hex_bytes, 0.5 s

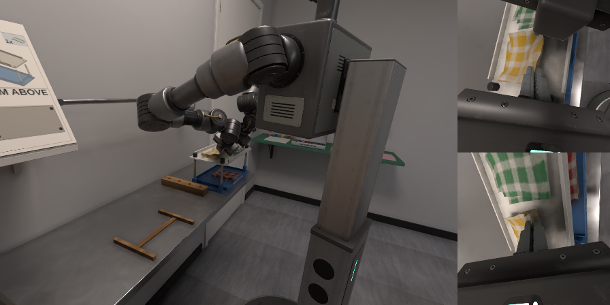R 25 297 1114, -44 81 40, 74 58 -35, 4. L -11 296 1035, -15 64 75, 74 58 -34, 4. Base. Camera 487, 2 28 96, 100 -7 0

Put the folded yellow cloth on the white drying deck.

7F586881F7D78037F6F747F186181E7E87DF7EEF73800800800
